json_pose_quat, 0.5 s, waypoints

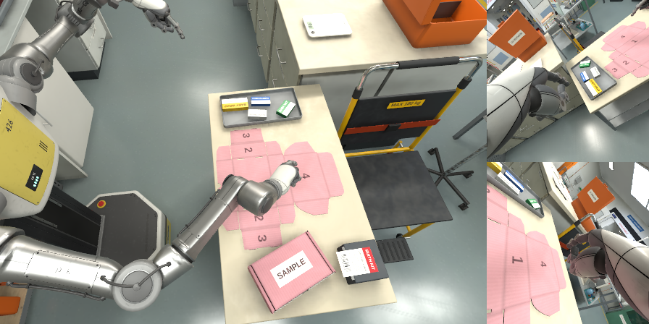R 878 -82 907, 45 2 -89, 54 79 29, 0, tips 27 85 101, 31 119 131, 6 43 70, -10 40 64. L 491 464 1110, 0 0 -100, -100 0 0, 0, tips 27 -86 102, 31 -119 131, 6 -43 71, -11 -41 63. Base. Camera 671 -430 1728, 6 48 -88, 99 -12 0
{"right": {"position": [0.878, -0.082, 0.907], "rotation": [0.214, 0.314, 0.921, 0.086], "gripper": 0.000, "thumb": [0.027, 0.085, 0.101], "index": [0.031, 0.119, 0.131], "middle": [0.006, 0.043, 0.070], "ring": [-0.010, 0.040, 0.064]}, "left": {"position": [0.491, 0.464, 1.110], "rotation": [0.001, 0.707, -0.707, 0.000], "gripper": 0.000, "thumb": [0.027, -0.086, 0.102], "index": [0.031, -0.119, 0.131], "middle": [0.006, -0.043, 0.071], "ring": [-0.011, -0.041, 0.063]}, "base": [0.000, 0.000, 0.000]}

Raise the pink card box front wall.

{"right": {"position": [0.829, -0.095, 0.862], "rotation": [0.017, 0.384, 0.922, 0.040], "thumb": [0.027, 0.085, 0.102], "middle": [0.005, 0.043, 0.069]}, "left": {"position": [0.491, 0.463, 1.110], "middle": [0.006, -0.043, 0.070]}}
